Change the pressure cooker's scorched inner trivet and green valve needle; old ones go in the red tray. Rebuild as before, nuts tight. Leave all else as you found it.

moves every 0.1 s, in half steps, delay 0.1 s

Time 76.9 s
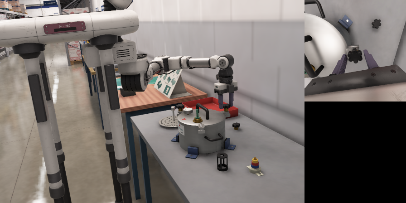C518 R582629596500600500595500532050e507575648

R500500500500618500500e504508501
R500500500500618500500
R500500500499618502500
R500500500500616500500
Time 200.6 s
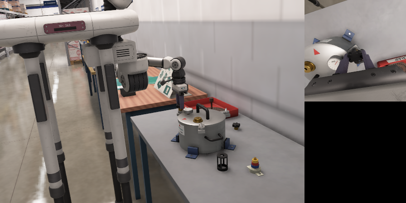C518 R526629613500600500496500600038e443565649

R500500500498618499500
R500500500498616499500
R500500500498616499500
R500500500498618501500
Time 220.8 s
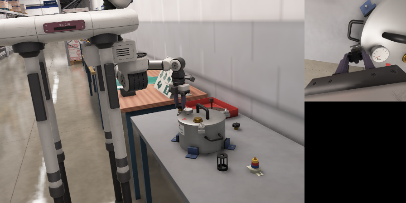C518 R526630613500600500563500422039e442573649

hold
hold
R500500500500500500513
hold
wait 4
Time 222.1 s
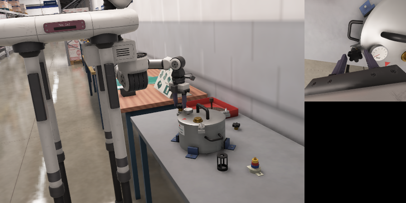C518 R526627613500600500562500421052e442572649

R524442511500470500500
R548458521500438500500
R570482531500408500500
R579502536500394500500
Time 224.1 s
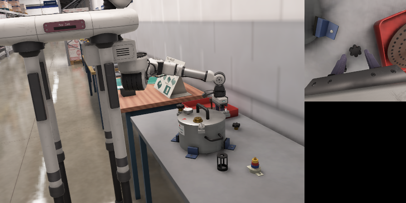C518 R584659638499600500482500598055e497579651

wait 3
R500502500
hold
R500502500
hold
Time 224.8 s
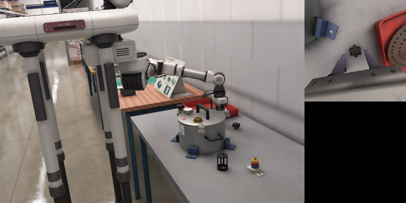C518 R584659638500600500482500598055e496579651

hold
R500516500500508500500
R500532500502514501500
R500538500502512501500
R498534499
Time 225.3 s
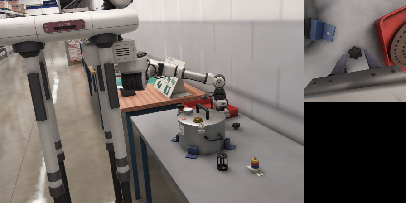C518 R584664638499600500488500599055e497580651

R498520501
R500508500
hold
R500500500498500499460
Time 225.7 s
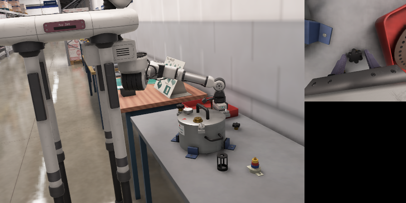C518 R584667639499600501490499599055e498583651

R500500500500500500460
R500500500500500500460
R500500500500500500460
R500500500500500500461
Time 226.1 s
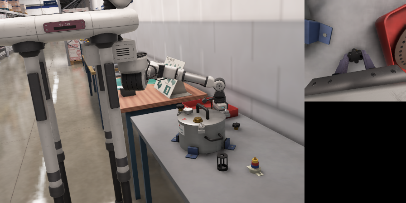C518 R584667638500600500490500599039e498583651

hold
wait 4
R498486499500498500500
R499470496500492500500
R499448481500474500500
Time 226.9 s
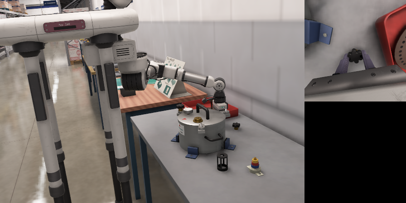C518 R584666638500600500489500599038e497582651

R501432463500454500500
R498424449500438500500
R499422441500428500500
R500422437500422500500
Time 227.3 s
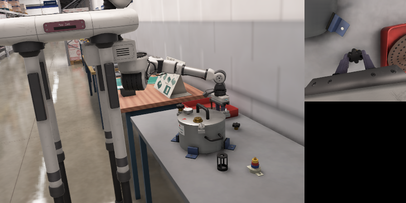C518 R583653631500600500459500591038e497575651

R501424434500418500500e512466495
R499426433500416500500
R499426433500414500500
R500426431498414499500
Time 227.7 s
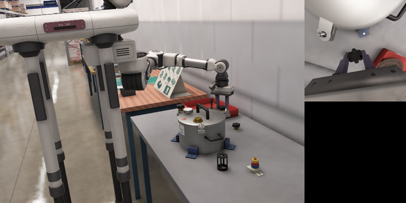C518 R583635616500600501411500546038e500564650

R500428431498414499500
R498432437500418500500
R498440443499426502500
R500456456498444501500
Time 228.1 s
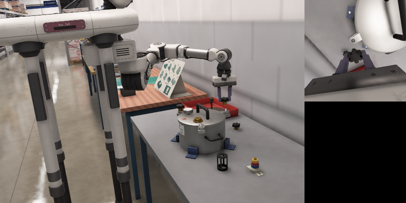C518 R582621603500600501400500492038e503556647

R500474473500466500500
R500488487500484500500
hold
hold
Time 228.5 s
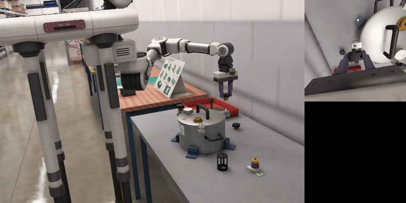C518 R582614596500600500407500464038e506550645

hold
hold
R499514502
R499528502
R500542500
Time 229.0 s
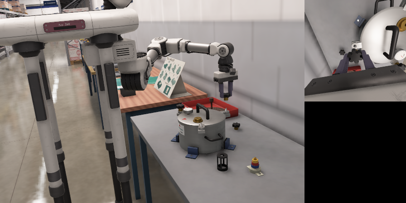C518 R582617597500600500407500464038e506552645

R500548500
R500542500
R500530500
R500522500
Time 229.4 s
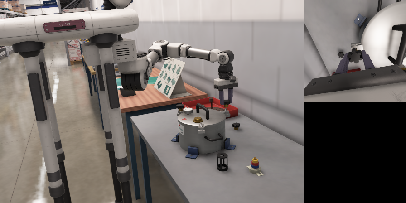C518 R582625597500600500407500464038e507556646

R500520500
R500512500
hold
hold
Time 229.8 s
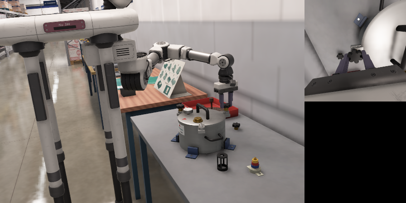C518 R582628596500600500407500464038e507557646

R499502502500548500500
R499502502500596500500e499520504
R499502502500616500500
R499502502500618500500
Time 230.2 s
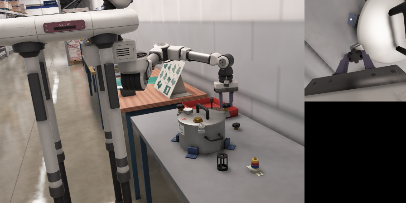C518 R582628596500600500402500519038e507560647

R499502502500618500500
R499502502500618500500
R499502502500620500500
R499502502500620500500
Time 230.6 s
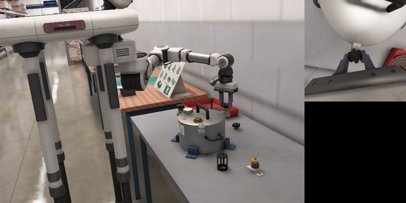C518 R582628596500600500451500587038e507562647

R499502502500618500500
R499502502500618500500e499520504
R499502502499618502500
R499504502499620502500
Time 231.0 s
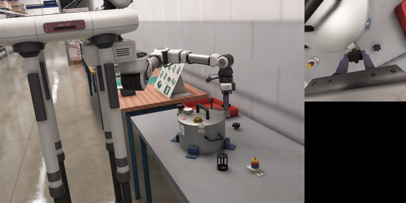C518 R582628596500600500525500597038e507564647

R499504502499620502500
R499504502499618502500
R499504502499618502500
R499502502499618502500
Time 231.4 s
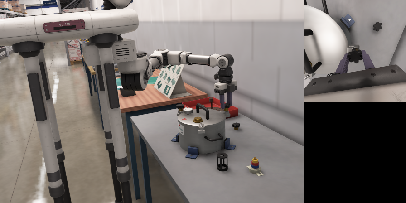C518 R582628596500600500590500543038e507566648

R499504502499618502500
R499504502499620502500
R499504502502620501500e502514501
R499504502502618501500
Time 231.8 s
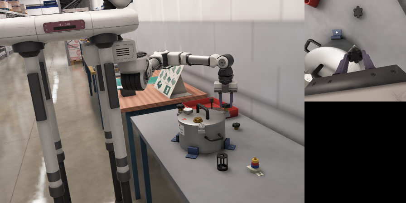C518 R582628596500600500586500448038e507569648

R499504502501618502500
R499504502502618501500
R499504502502618501500
R499504502502610501512
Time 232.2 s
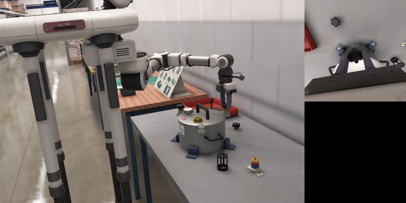C518 R582628596500600500516500401038e507570648

R499504502502570501500
R499504502502528501500
hold
hold
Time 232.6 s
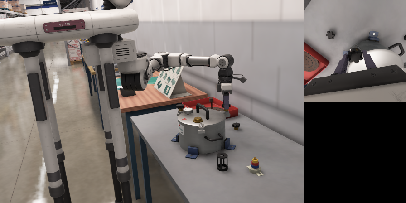C518 R582629597500600500484500401050e507570648

R500498500
R500498500500492500500
R500500500500452500500e502504499
R500500500500408500500
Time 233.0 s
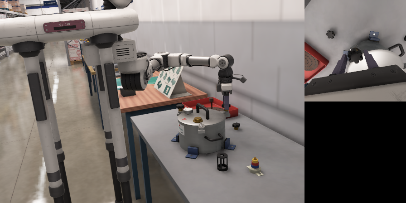C518 R582629597500600500491500400050e507570648

R500500500500386500500
R500500500500382500500
R500500500500382500500
R500500500500384500500
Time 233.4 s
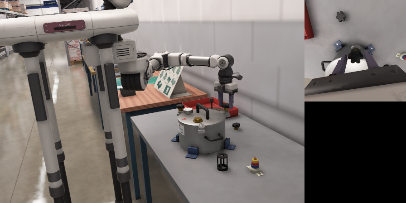C518 R582629597500600500575500434050e507569648

R500500500500384500500e500498500
R500500500500382500500
R502500501500382500500
R500500500500384500500
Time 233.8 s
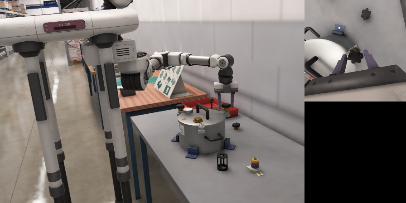C518 R582629597500600500600500504050e507568648

R500500500500384500500
R500500500502382501500
R500500500502382501500e502498499
R501500498501382498500
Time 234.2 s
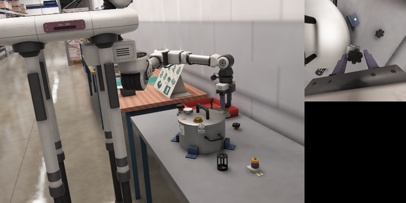C518 R582629597499600500561500579050e507566647

R501500498501384498500
R500498500500384500500
R500500500500382500500
R500500500500382500500
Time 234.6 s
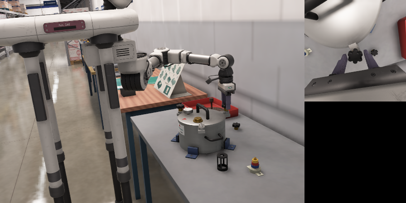C518 R582629596500600500479500598050e507564647

R500500500500382500500
R500500500500382500500
R500500500500384500500
R500500500500384500500e501490498
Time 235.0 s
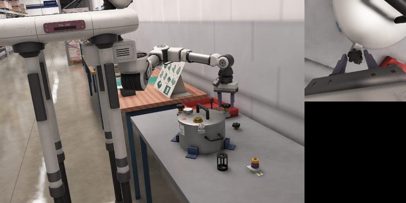C518 R582629596500600500411500546050e507561647

R500500500500382500500
R500500500502390501460
R500500500502432501460
R500500500500476500460
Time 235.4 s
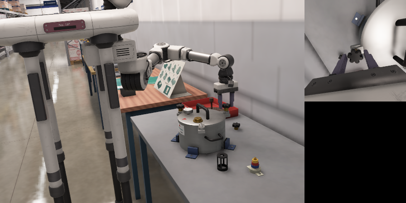C518 R582629596500600501405500468050e507558646

hold
R500500500500500500460
R502500501500500500490
R502500501500500500490
R502500501500500500490
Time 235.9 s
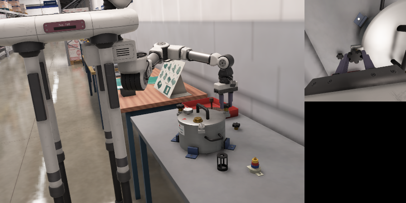C518 R582629596500600500407500464038e507558646

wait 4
R502500501500548500500
R502500501500598500500
R500500500500616500500e499520504
R500500500500618500500
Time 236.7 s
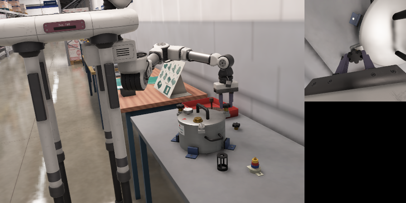C518 R582629596500600501400500497038e507559646

R500500500500618500500
R500500500500618500500
R500500500500618500500
R500500500499618502500
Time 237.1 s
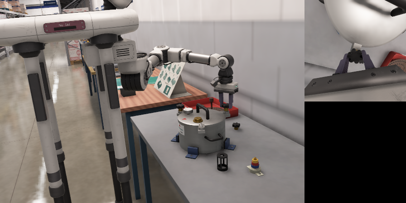C518 R582629596500600501434500575038e507562647

R500500500499618502500
R500500500499618502500e499520504
R500500500499616502500
R500500500499616502500
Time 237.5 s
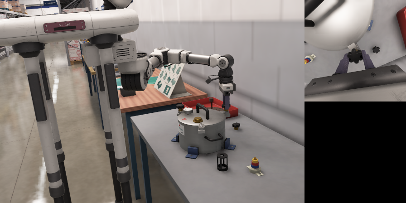C518 R582629596500600500526500597038e507566648

R500500500499618502500
R500500500499618502500
R499500502499618502500
R499500502499618502500
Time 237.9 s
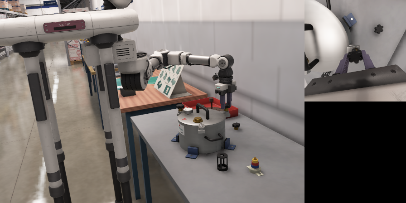C518 R582629596500600500585500552038e507567648

R499500502502618501500
R500500500502616501500
R500500500501616502500
R502500501502618501500e502510501
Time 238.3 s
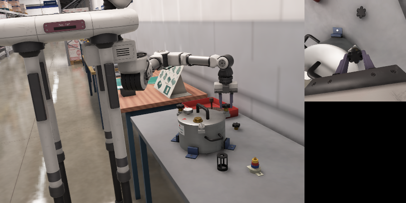C518 R582629596500600500591500458038e507569648

R501500502502618501500
R502500501502618501500
R502500501502618501500
R502500501500610500512
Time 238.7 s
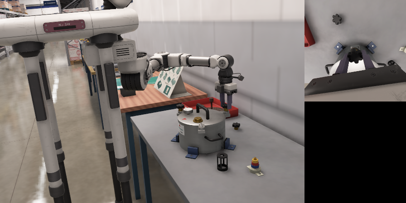C518 R582629596500600500536500407038e507570648

R502500501500568500500
R502500501502526501500
hold
hold
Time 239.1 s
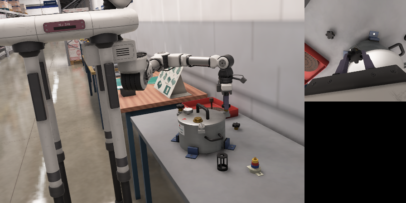C518 R582629596500600500484500401038e507570648

hold
hold
hold
R498500499500492500500
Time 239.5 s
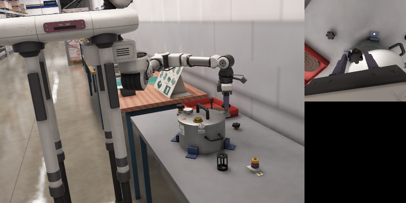C518 R583629597500600500484500401050e508570648

R500500500500450500500
R500500500500408500500e500502500
R500500500501388498500
R500500500501384498500
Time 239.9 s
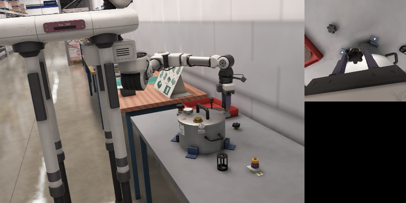C518 R582629597499600500519500402050e508570648

R500500500500382500500
R500500500500382500500
R500500500500382500500
R500500500500382500500
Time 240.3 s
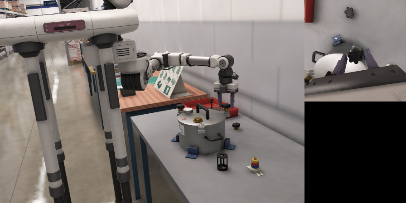C518 R582629597500600501587500452050e507569648

R500500500500382500500e500500500
R500500500500384500500
R500500500500384500500
R500500500500382500500
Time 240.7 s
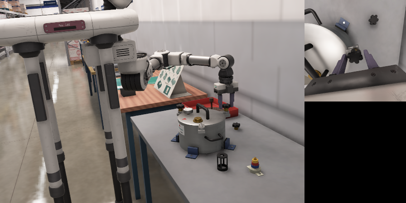C518 R582629596500600500593500536050e507568648

R500500500501382498500
R500500500501384498500
R500500500500384500500
R500500500500382500500e500496500
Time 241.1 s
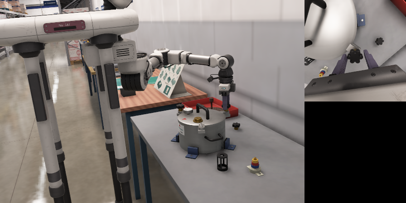C518 R582629596500600500533500595050e507565647

R500500500500382500500
R500500500500382500500
R500500500500382500500
R500500500500384500500
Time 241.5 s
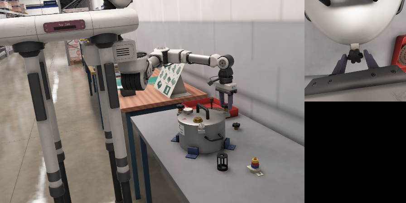C518 R582629597500600500439500579050e507563647

R500500500500384500500
R500498500500382500500
R500500500500382500500e501490498
R500500500502392501460
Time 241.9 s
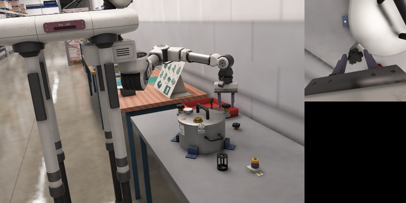C518 R582629596500600500401500515050e507560647

R500500500500432500460
R500500500500474500460
R500500500
R500500500500500500460
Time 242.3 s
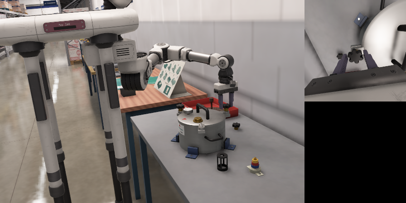C518 R582629597500600500407500464041e507559646

hold
hold
hold
R502500501500550500500
R502500501500598500500
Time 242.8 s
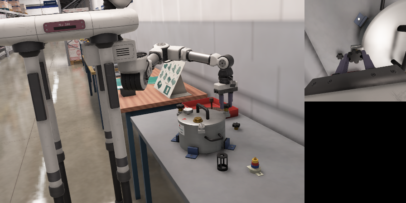C518 R582629597500600500405500467038e507559646

R500500500500616500500
R500500500500618500500e499520504
R500500500500618500500
R500500500500616500500
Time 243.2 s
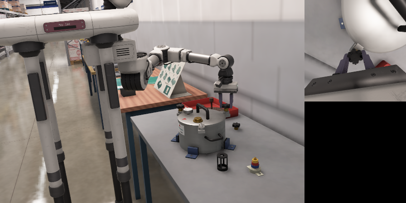C518 R582629597500600500413500550038e507562647

R500500500500616500500
R500500500500618500500
R500500500500618500500
R500500500500618500500
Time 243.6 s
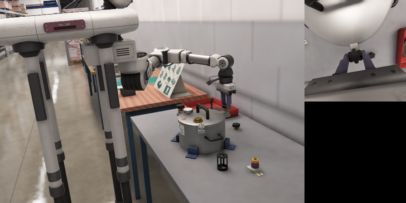C518 R582629596500600500493500600038e507564647

R500500500499618502500e502514501
R500500500499618502500
R500500500500616500500
R499500502500616500500
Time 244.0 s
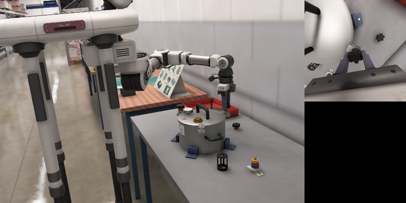C518 R582629596500600500572500569038e507567648

R499500502500618500500
R499500502500618500500
R500500500502618501500
R500500500502618501500e502512501
